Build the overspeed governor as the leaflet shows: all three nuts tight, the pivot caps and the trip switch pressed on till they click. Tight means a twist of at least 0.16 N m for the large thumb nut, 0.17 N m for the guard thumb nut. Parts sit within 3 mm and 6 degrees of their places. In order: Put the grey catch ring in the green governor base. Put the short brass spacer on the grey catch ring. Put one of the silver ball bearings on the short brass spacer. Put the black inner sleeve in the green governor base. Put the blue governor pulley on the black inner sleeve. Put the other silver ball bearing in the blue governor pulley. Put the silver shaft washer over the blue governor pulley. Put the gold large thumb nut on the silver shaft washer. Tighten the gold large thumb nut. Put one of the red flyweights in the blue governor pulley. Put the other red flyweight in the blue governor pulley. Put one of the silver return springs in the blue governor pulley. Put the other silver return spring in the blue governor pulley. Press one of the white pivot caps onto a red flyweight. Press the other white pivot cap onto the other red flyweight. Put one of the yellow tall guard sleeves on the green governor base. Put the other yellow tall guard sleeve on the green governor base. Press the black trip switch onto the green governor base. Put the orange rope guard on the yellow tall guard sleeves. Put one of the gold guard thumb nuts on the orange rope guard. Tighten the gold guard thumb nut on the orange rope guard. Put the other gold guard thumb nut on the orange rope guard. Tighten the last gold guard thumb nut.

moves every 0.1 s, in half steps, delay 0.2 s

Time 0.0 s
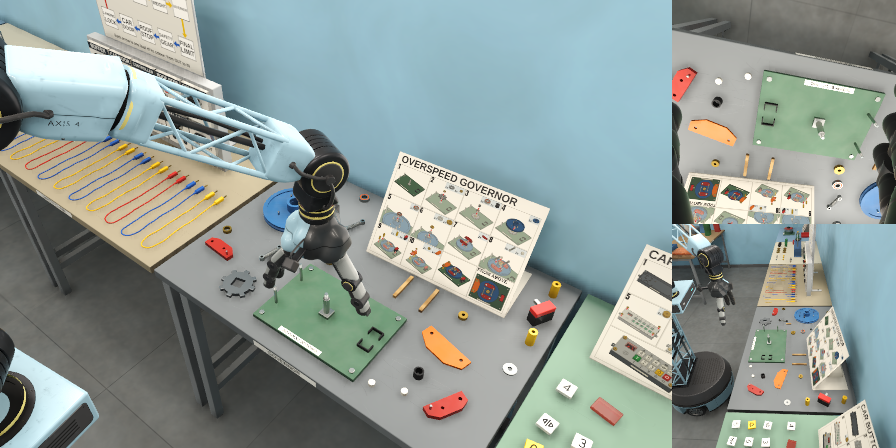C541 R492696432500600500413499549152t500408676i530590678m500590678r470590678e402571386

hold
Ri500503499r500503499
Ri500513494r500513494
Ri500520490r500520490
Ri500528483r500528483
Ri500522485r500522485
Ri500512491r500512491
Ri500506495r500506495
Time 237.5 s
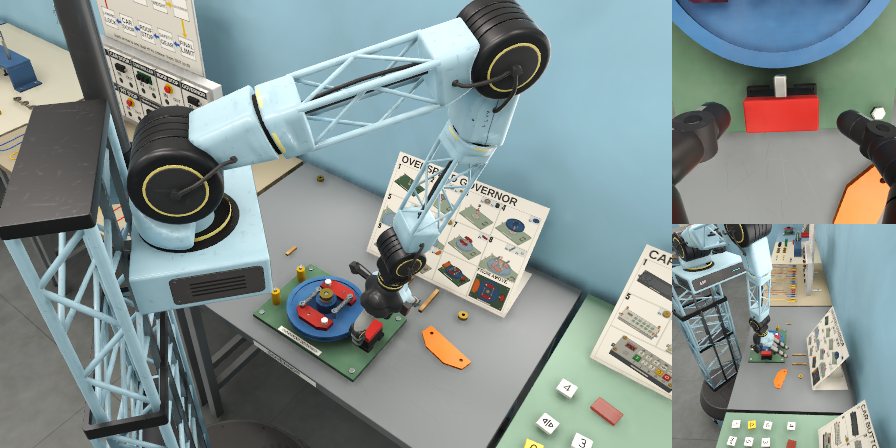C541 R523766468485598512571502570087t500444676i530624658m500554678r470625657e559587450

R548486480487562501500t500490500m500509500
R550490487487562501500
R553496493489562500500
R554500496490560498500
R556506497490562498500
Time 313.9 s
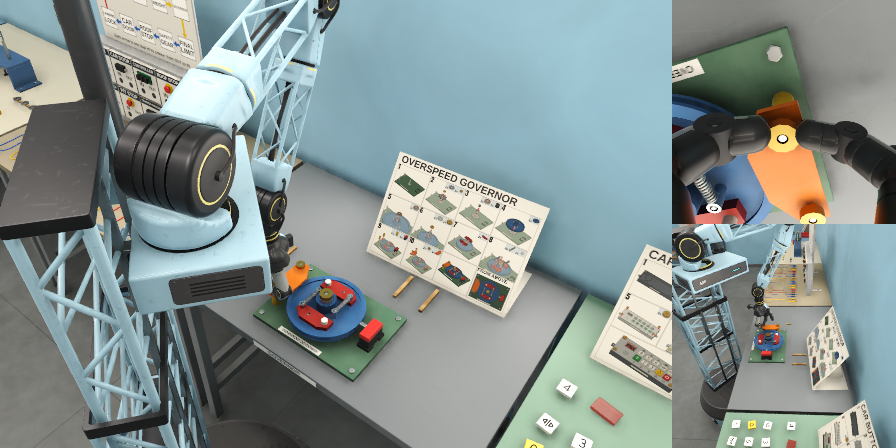C541 R460768497501600500446501584017t500478657i530607671m500519660r470597676e487595540

Rt500499500m500500499
Rt500497500m500501499
Rt500492501i500506496m500506499r500509495
Rt500491501i500510493m500507499r500516490
Rt500495501m500505500r500516490
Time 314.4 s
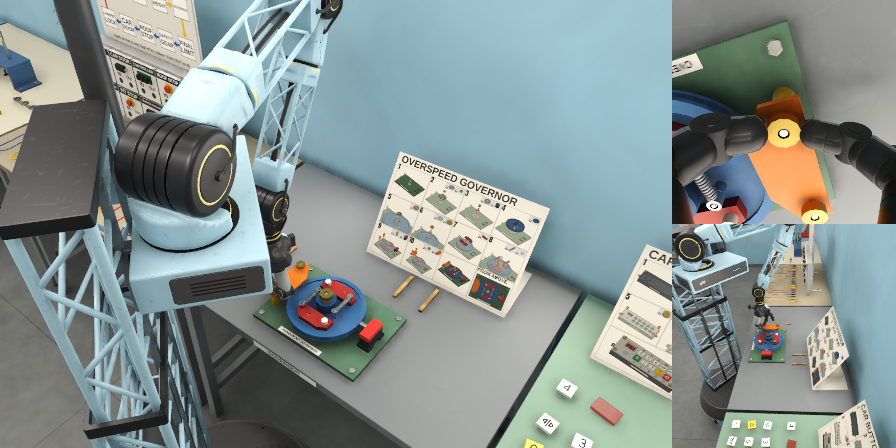C541 R461769498500600500446500584023t500476657i530607671m500522660r470597676e488595539

Rt500499500i500506495m500501500r500516489
Rt500501500i500506495r500513490
Rr500510492
Rt500501500i500506495
hold
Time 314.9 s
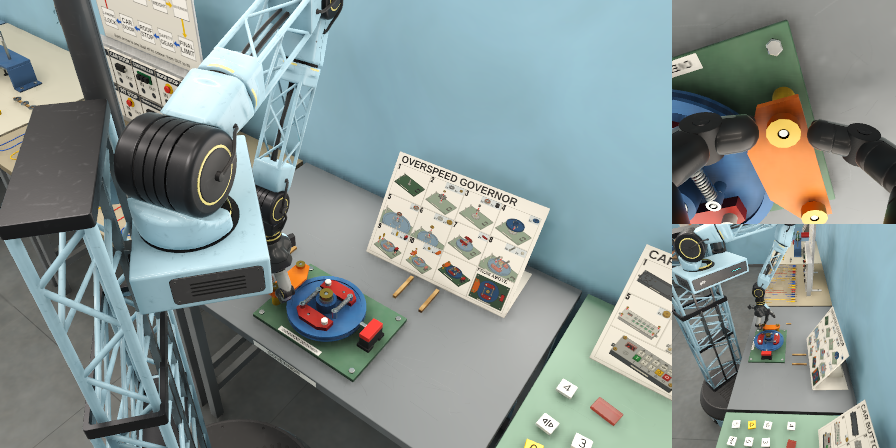C541 R461769498500600500446500584033t500470657i530616665m500527660r470620661e488595539

Ri500505496
Ri500505496
Ri500505496
Ri500504496
R500498500
R500490500i500503497
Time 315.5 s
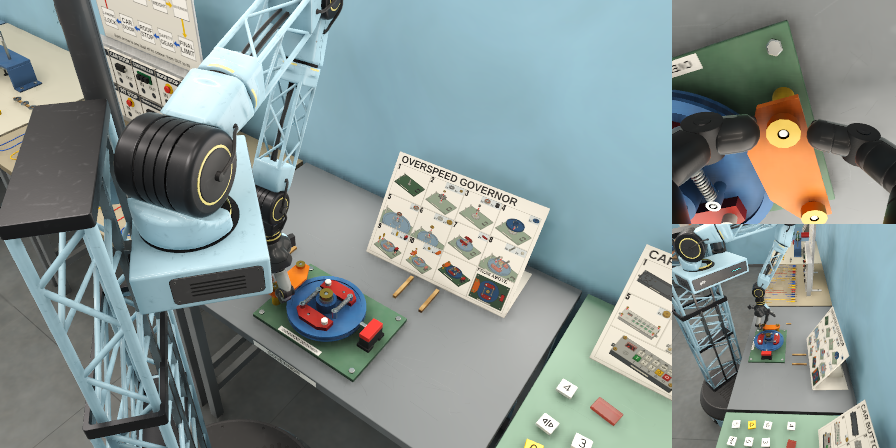C541 R461769498500600500446500584032t500471658i530622659m500527660r470624658e488595539

R500478500i500503497
R498462499
R498452499
R500442500i500503497
R500438500
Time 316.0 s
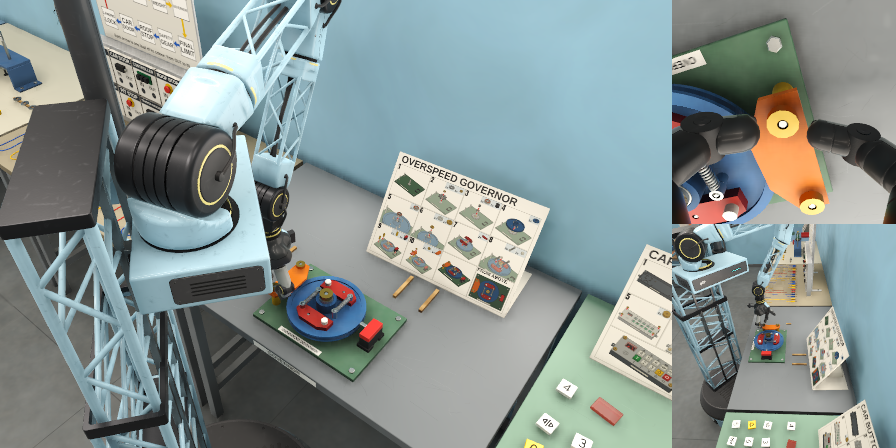C541 R461765498500600500446500584032t500471658i530621661m500527660r470624658e487591538

R501444498
R500458500i500503497
R500478500
Ri500503497
Ri500503497
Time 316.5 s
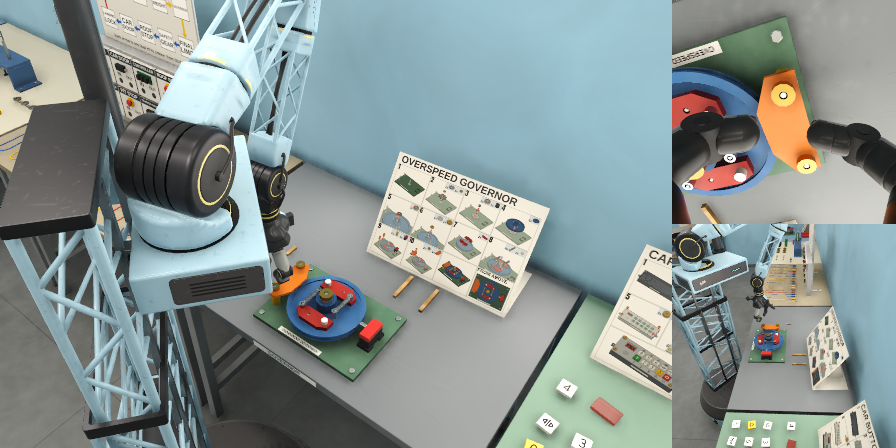C541 R461751498500600500446500584032t500471658i530619662m500526660r470624658e484575534

Ri500503497
hold
R500498500
hold
Ri500506495
hold
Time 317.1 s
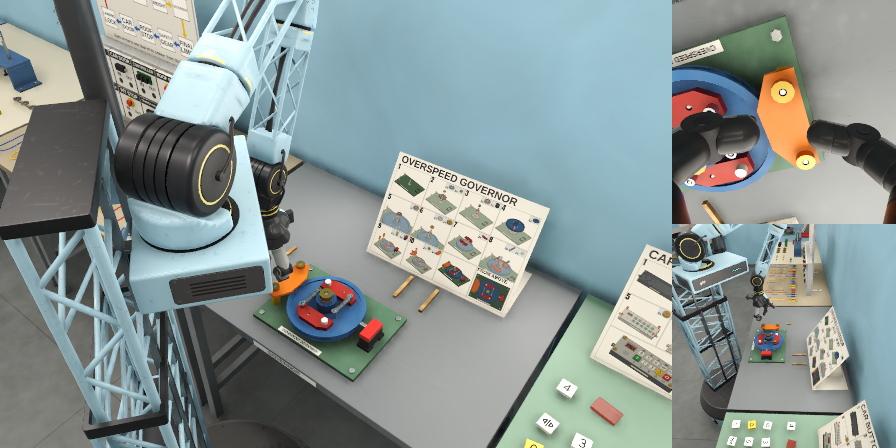C541 R461750498500600500446500584032t500471658i530616665m500526660r470624658e484573533

hold
Ri500505496
Ri500505496
Ri500505496
Ri500504496
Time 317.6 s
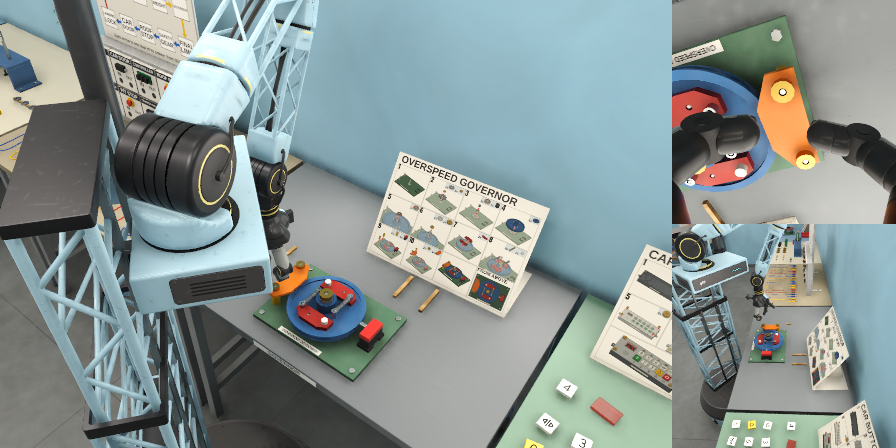C541 R461750498500600500446500584032t500471658i530620662m500526660r470624658e484573533

hold
hold
hold
hold
hold
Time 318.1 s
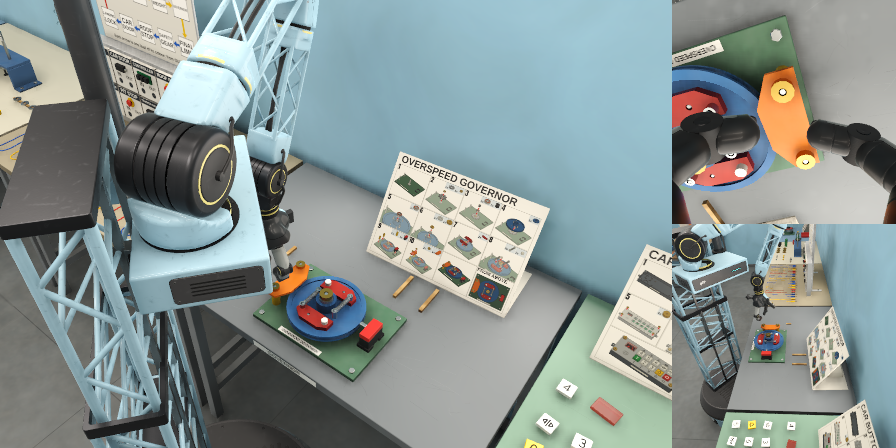C541 R461750498500600500446500584032t500471658i530624658m500526660r470624658e484573533

done
